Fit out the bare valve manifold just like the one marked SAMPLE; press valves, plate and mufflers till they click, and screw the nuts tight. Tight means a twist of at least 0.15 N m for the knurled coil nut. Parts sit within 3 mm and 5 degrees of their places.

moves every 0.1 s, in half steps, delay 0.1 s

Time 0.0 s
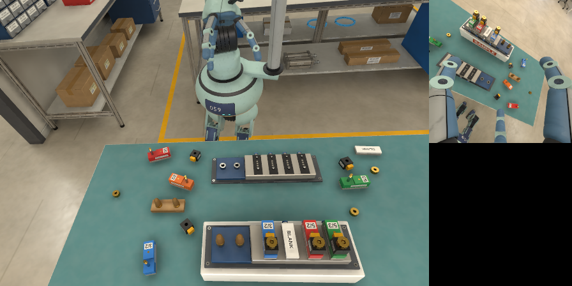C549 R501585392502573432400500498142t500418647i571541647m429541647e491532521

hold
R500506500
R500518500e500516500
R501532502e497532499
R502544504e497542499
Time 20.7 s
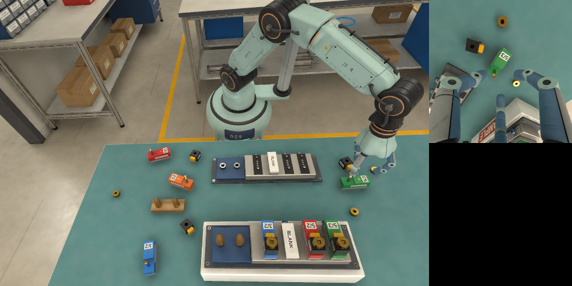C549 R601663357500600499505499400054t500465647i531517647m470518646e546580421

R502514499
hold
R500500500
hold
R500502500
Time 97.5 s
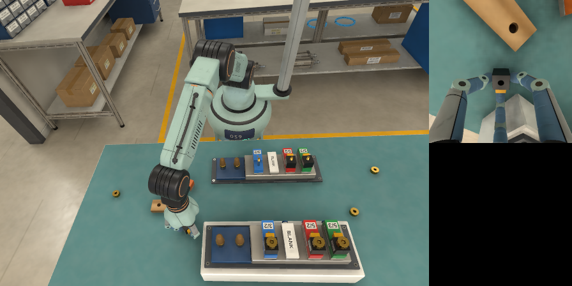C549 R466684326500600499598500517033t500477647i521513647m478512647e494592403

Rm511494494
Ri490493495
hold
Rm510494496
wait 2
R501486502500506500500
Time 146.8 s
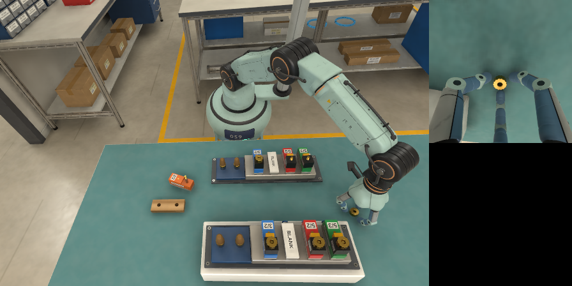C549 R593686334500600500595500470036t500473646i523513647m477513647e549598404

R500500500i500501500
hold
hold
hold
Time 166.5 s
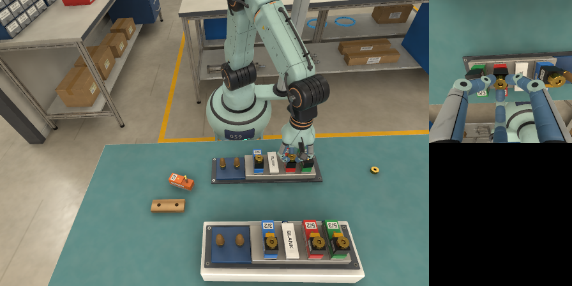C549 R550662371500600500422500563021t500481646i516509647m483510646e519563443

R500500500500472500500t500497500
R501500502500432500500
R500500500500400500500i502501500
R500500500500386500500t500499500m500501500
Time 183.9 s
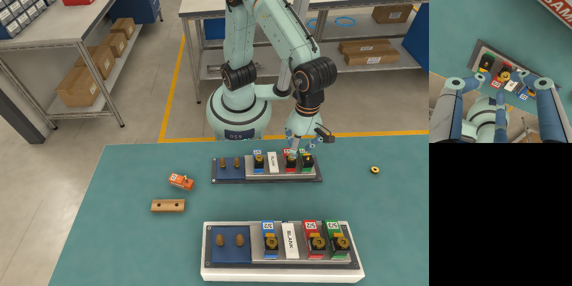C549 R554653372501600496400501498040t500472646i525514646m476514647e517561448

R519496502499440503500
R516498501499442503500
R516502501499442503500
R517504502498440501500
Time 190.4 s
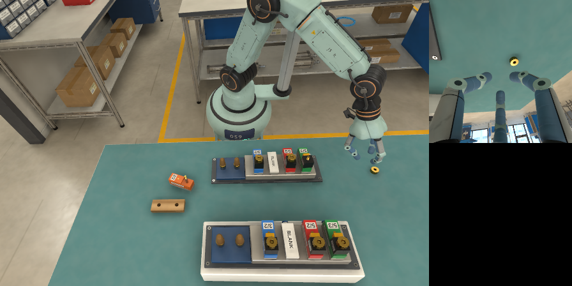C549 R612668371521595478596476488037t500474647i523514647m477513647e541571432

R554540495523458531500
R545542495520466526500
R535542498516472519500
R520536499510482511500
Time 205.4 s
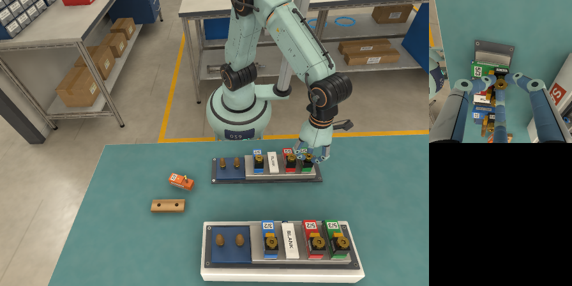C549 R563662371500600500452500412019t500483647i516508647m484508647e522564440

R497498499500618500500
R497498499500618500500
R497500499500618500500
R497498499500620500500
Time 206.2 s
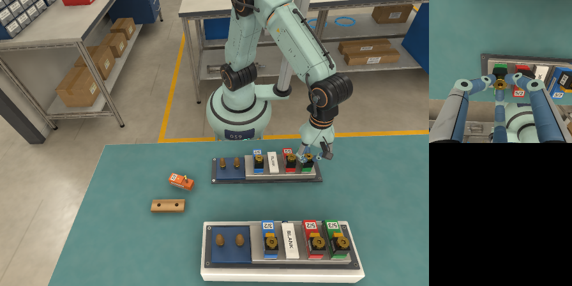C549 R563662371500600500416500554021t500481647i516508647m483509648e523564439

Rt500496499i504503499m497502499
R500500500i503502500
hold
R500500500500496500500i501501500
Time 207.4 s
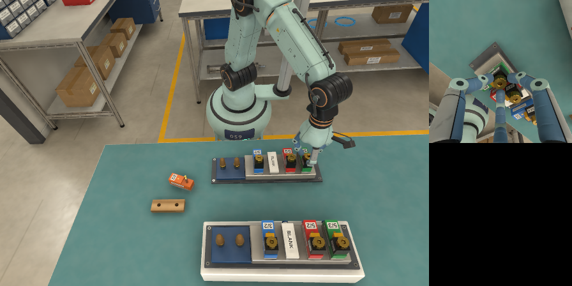C549 R563662371500600500416500446029t500477646i520511647m480511647e523564439

R500500500500382500500
R500500500500382500500
R500500500500384500500
R500500500500382500500
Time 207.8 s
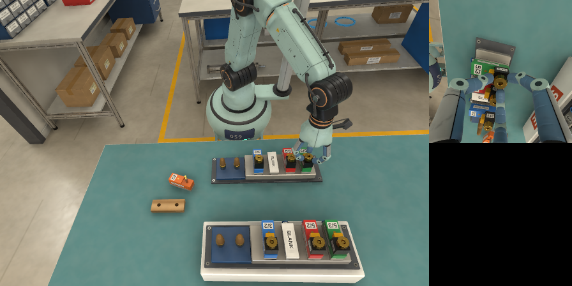C549 R563662371500600500477500403029t500477646i520511647m480511647e523564439

R500500500500380500500
R500500500500380500500
R500500500500380500500
R500500500500380500500
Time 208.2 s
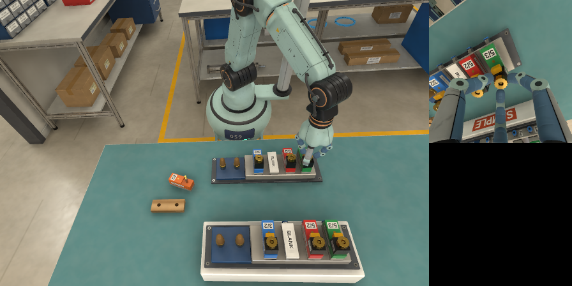C549 R563662371500600500570500429029t500477646i520511647m480511647e523564439

R500500500500380500500
R500500500500384500500
R500500500498384501500
R500500500498380501500
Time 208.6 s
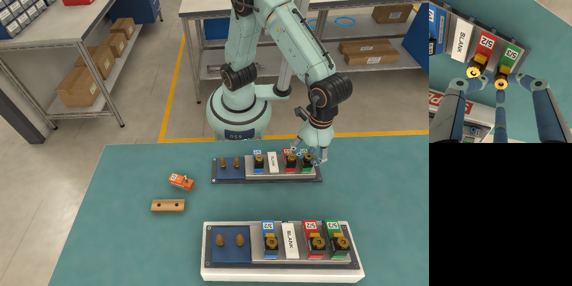C549 R563662371500600500599500510029t500477646i520511647m480511647e523564439

R500500500500380500500
R500500500500380500500
R500500500500380500500
R500500500500386500500t500504500i495497500m504498500
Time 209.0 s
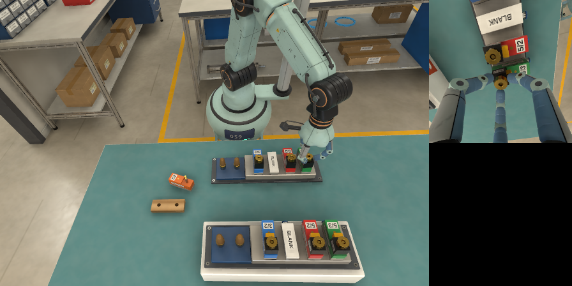C549 R563662371500600500553500585029t500477646i520511647m480511647e523564439

R500500500498416501500
R500500500498450501500t500504501i495497500m504497500
R500500500500492500500t500504501i495497500m501500500
R500500500500528500500t500502500i499500499
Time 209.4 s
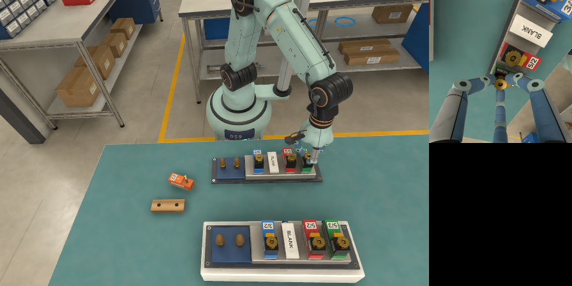C549 R563662371500600500515500599022t500481647i516509647m482509647e523564439

R500502500500568500500t500503498i494497497m506497497
R500502500500602500500t500506496i490494494m511493495
R500500500500618500500i489495495
R500500500500618500500t500507496i488495494m511492494
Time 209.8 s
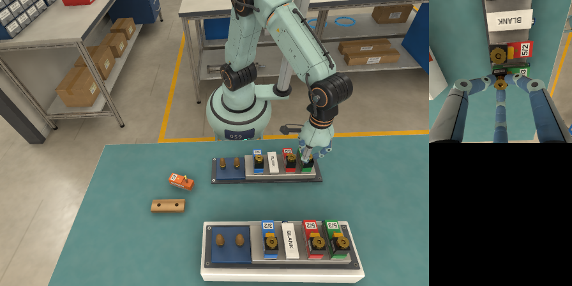C549 R563662371499600500567500574020t500483646i515508647m484510646e523564439

R499500498502616499500t500508496i486494493m511492494
R499498498502620499500m512491494
R499498498500618500500m511491494
R499498498500618500500
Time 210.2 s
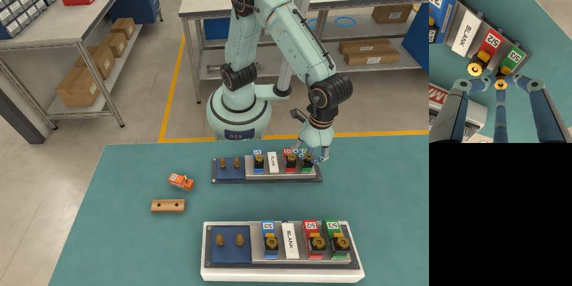C549 R563662371500600501600500494019t500483646i515508647m485510646e523564439

R499498498500618500500
R499498498500618500500
R499498498500618500500
R499498498500620500500
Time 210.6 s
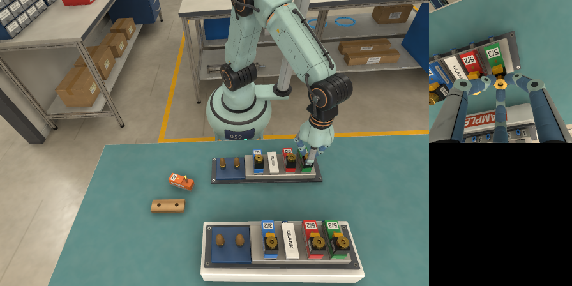C549 R563662371500600500557500418019t500482646i516508647m485509646e523564439

R497498499500618500500t500509496i485495493
R497498499500620500500
R497498499500618500500
R497498499500620500500
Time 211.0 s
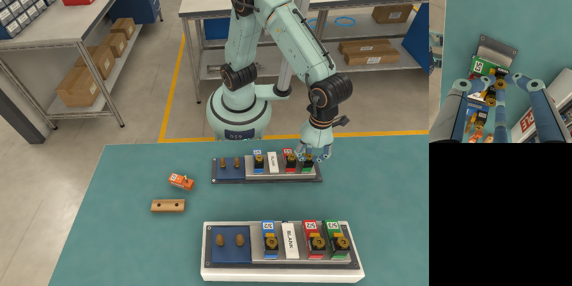C549 R563662371500600500473500404019t500482646i515508647m484509646e523564439

R497498499500620500500
R497498499500620500500
R498498501500618500500
R498498501500618500500
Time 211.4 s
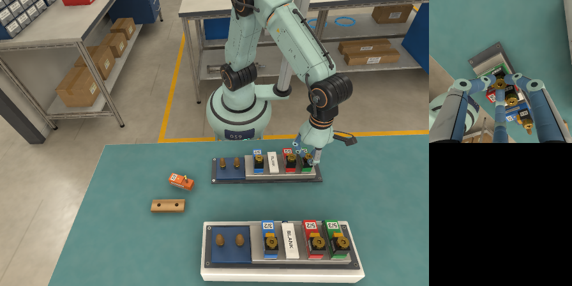C549 R563662371500600500408500461019t500482646i515508646m484508646e523564439

R498498501500620500500
R498498501500614500500t500507497i489497495m508494496
R500498500500584500500t500502499i496499499m503498499
R500498500500552500500t500499500i501500500m499501500
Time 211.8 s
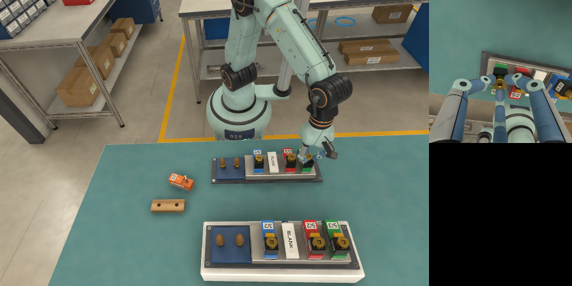C549 R563662371500600500410500543019t500482646i514508646m483508647e523564439

R500498500500508500500t500497500i503501500m498502500
R500498500500472500500t500497500
R500500500500432500500
R500500500500398500500i503502500
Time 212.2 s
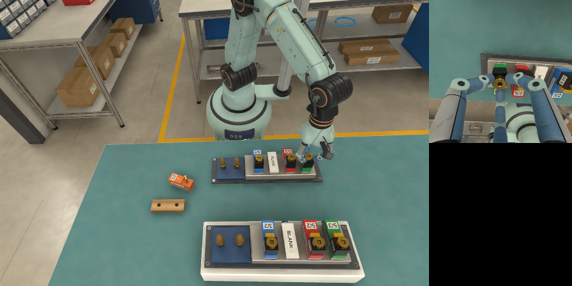C549 R563662371500600500408500540025t500479646i517509647m481510647e523564439

R500500500500384500500m499501500
R500500500500382500500i502502500
R500500500500384500500
R500500500500382500500
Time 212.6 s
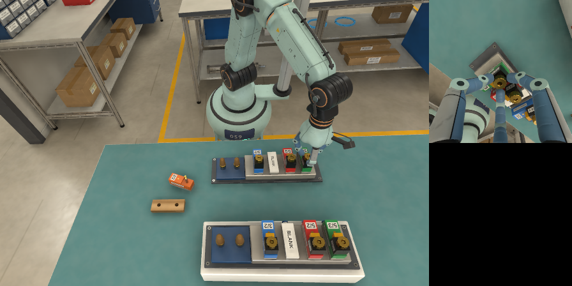C549 R563662371500600500410500457028t500478646i520511647m481511647e523564439

R500500500500382500500
R500500500500384500500
R500500500500382500500
R500500500500382500500
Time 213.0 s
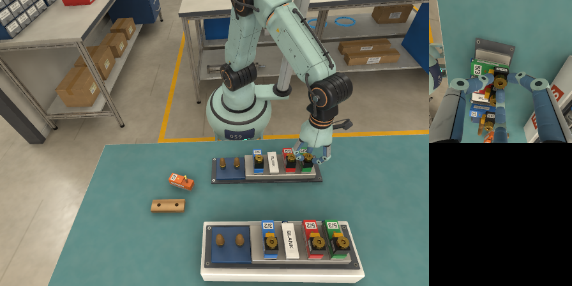C549 R563662371500600500476500403029t500478646i520511647m480511647e523564439

R500500500500380500500
R500500500500384500500
R500500500500382500500
R500500500500382500500
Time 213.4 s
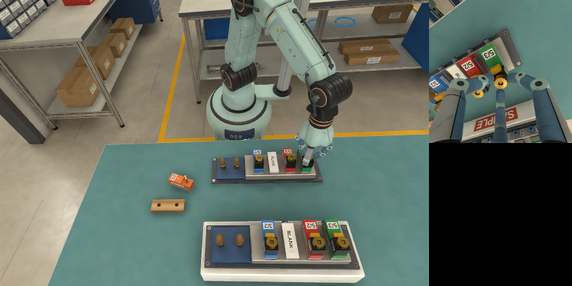C549 R563662371500600500560500420029t500478646i520511647m480511647e523564439

R500500500500380500500
R500500500500380500500
R500500500500384500500
R500500500498384501500
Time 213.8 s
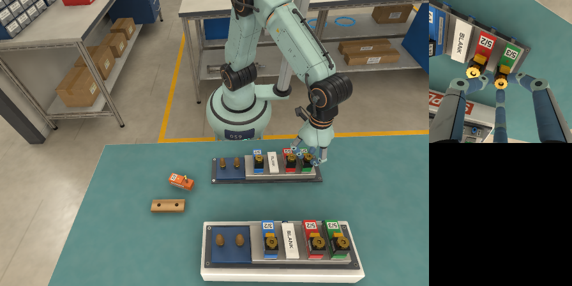C549 R563662371500600501600500497029t500478646i520511647m480511647e523564439

R500500500498382501500
R500500500500382500500
R500500500500380500500
R500500500500382500500
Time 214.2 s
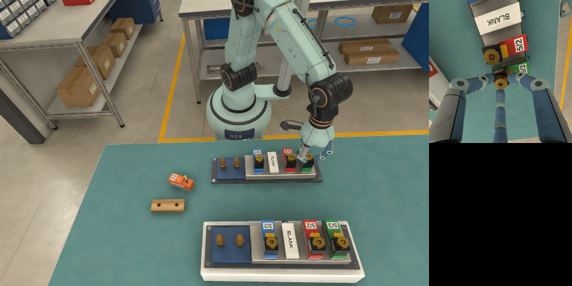C549 R563662371500600500566500575029t500478646i520511647m480511647e523564439

R500500500498382501500
R500500500498390501500t500504500i495498500m505497500
R500500500500414500500
R500500500500448500500t500504500i495498500m505497500
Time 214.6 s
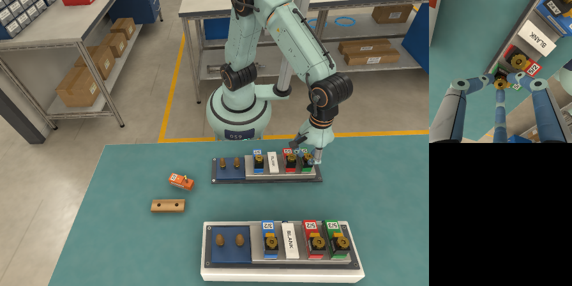C549 R563662371500600500483500598023t500481646i517510647m482510647e523564439

R500500500500476500500t500504500i495497500m501500499
Rt500502499i496497498m506498497
Rt500506497i492494495m511496495
R500502500500500500500i492494495m512495495
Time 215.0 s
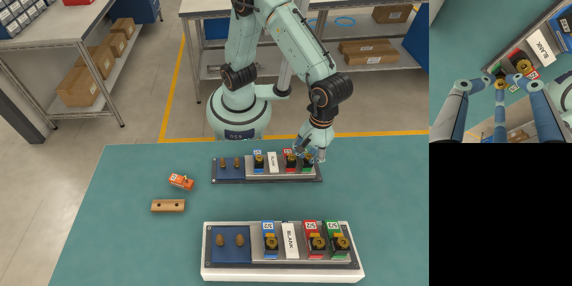C549 R563662371500600500472500596021t500482646i515509647m483509647e523564439

R500500500500502500500t500508496i490493494m513494494
R500500500500516500500t500512494i484490490m518491490
R500500500500534500500t500514493i482490489m520490489
R500500500500566500500
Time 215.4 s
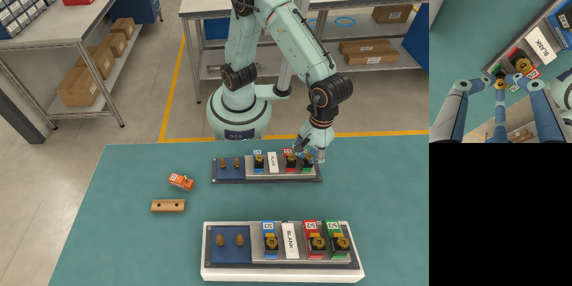C549 R563662371500600500480500598019t500483646i515508646m484509646e523564439

R499498498500594500500i481491489m519489489
R499498498500606500500t500514493i480490488m519488488
R500498500500610500500t500516492i477489486m522486486
R500498500500608500500t500518491i475488484m524484484
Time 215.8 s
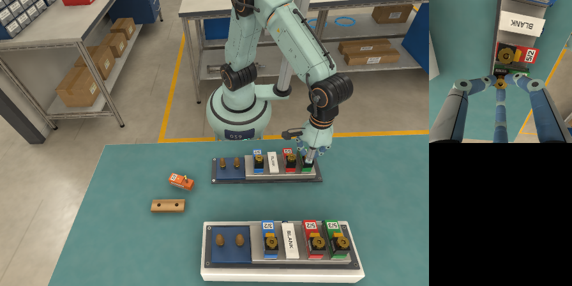C549 R563662371500600500556500583018t500483646i515508646m485509646e523564439

R499498498500608500500t500519490i473487483m525484483
R499498498500608500500
R500498500500608500500i473487482
R500498500500608500500
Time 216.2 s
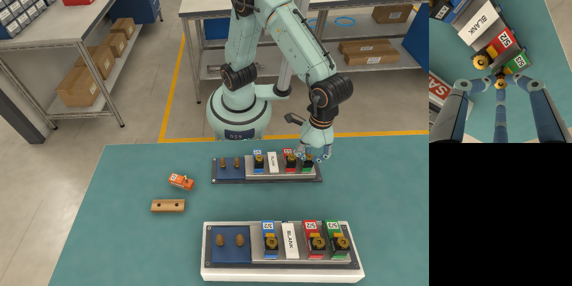C549 R563662371500600500597500525018t500484646i516508646m486509646e523564439

R499498498500610500500
R499498498499610498500
R499498498499610498500i472488482m523483483
R499498498502610499500
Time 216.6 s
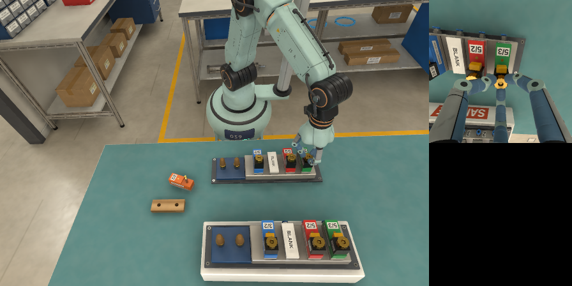C549 R563662371500600500585500447018t500483646i516508646m486509646e523564439

R499498498502610499500
R499498498500608500500
R499498498500612500500
R499498498500610500500
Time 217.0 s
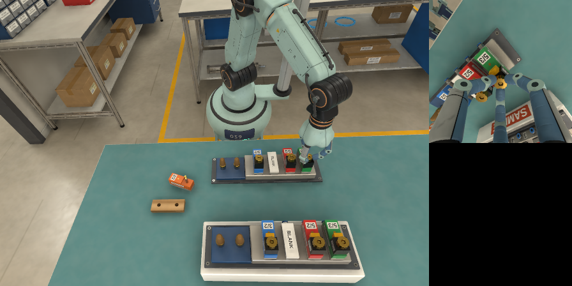C549 R563662371500600500507500400018t500483646i515508646m485508646e523564439

R497498499500604500500
R497498499500580500500
R497498499500548500500
R497498499500524500500
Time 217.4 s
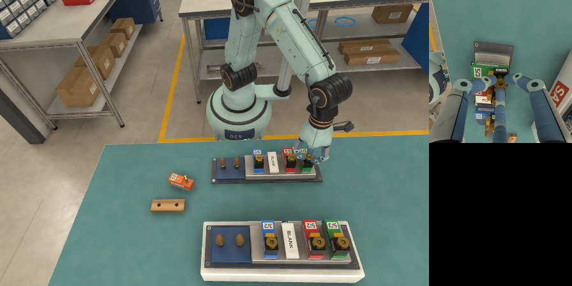C549 R563662371500600500453500412018t500483646i515508646m485508646e523564439

hold
hold
R497498499498516501500
R497498499498534501500t500520488i472488481
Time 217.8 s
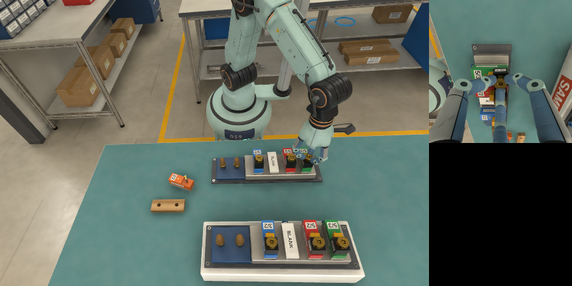C549 R563662371500600500443500418018t500483646i515508646m485508646e523564439

R497498499500540500500m525484483
R497498499500540500500
R497498499500540500500
R497498499500540500500
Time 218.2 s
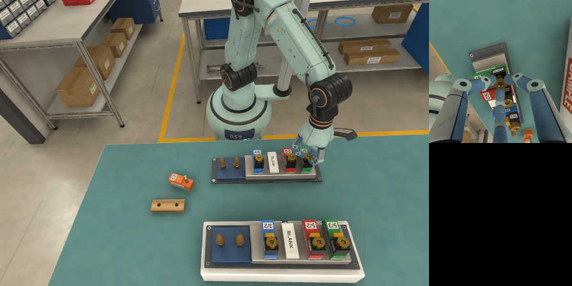C549 R563663371500600500421500438018t500483645i515508646m485508646e523564439

R497498499500540500500
R497498499500540500500
R497498499500540500500
R497498499500540500500
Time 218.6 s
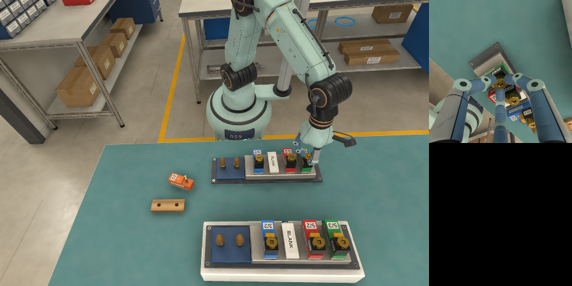C549 R563663371500600500408500461018t500483645i515507646m485508646e523564439

R499496498500540500500i471490482m524482483
R499496498500540500500
R497498499500540500500
R497498499500538500500i471491481m523480482
